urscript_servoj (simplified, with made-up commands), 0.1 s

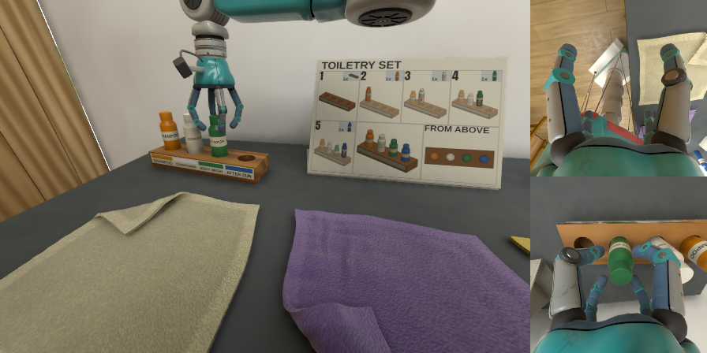R joints 89 26 -68 50 87 -92 41, 598 -122 115, -1 2 -100, 100 1 -1, 53, tips 0 -34 123, 33 0 123, 0 33 123, -33 0 123. L joints 103 77 -80 142 -69 80 85, 287 225 186, -1 0 -100, 100 1 -1, 126, tips 0 73 123, 73 0 123, 0 -73 123, -73 0 123. Torso joints 387. Base. Head -25 28. Camera 161 -38 207, 80 -37 -46, -42 -91 0
right: servoj([1.5483, 0.4473, -1.1810, 0.8671, 1.5241, -1.6130, 0.7120])
right: rq_move(147)
right: set_thumb([0.000, -0.034, 0.123])
right: set_index([0.033, 0.000, 0.123])
right: set_middle([0.000, 0.033, 0.123])
right: set_ring([-0.033, 0.000, 0.123])
left: servoj([1.8004, 1.3479, -1.3980, 2.4727, -1.2096, 1.4044, 1.4761])
left: rq_move(0)
left: set_thumb([0.000, 0.073, 0.123])
left: set_index([0.073, 0.000, 0.123])
left: set_middle([0.000, -0.073, 0.123])
left: set_ring([-0.073, 0.000, 0.123])
set_torso([0.387])
set_base([0.000, 0.000, 0.0000])
set_head([-0.4316, 0.4816])

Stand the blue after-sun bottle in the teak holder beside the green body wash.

right: servoj([1.5770, 0.5256, -1.1427, 0.9942, 1.5497, -1.6847, 0.7764])
right: rq_move(122)
right: set_thumb([0.000, -0.040, 0.123])
right: set_index([0.040, 0.000, 0.123])
right: set_middle([0.000, 0.040, 0.123])
right: set_ring([-0.041, 0.000, 0.123])
left: servoj([1.8005, 1.3469, -1.3981, 2.4726, -1.2099, 1.4044, 1.4770])
